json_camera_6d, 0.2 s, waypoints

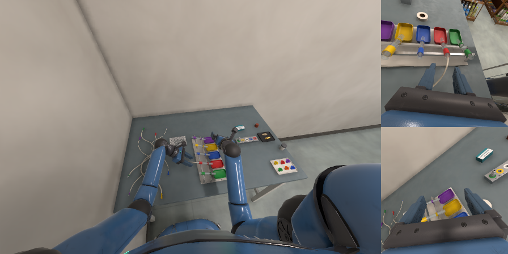R 189 62 815, -3 -22 97, 95 31 10, 94. L 1 217 804, 73 52 44, -6 69 -72, 43. Base. Camera 1650, 0 -67 -74
{"right": {"position": [0.189, 0.062, 0.815], "rotation": [0.321, -0.925, -0.204, 0.947, 0.307, 0.096], "gripper": 0.094}, "left": {"position": [0.001, 0.217, 0.804], "rotation": [0.678, -0.500, -0.539, -0.063, 0.691, -0.720], "gripper": 0.043}, "base": [0.000, 0.000, 0.000]}

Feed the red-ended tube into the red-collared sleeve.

{"right": {"position": [0.189, 0.062, 0.816], "rotation": [0.321, -0.925, -0.204, 0.947, 0.307, 0.097], "gripper": 0.094}, "left": {"position": [-0.011, 0.218, 0.811], "rotation": [0.529, -0.550, -0.646, -0.153, 0.687, -0.710], "gripper": 0.022}, "base": [0.000, 0.000, 0.000]}
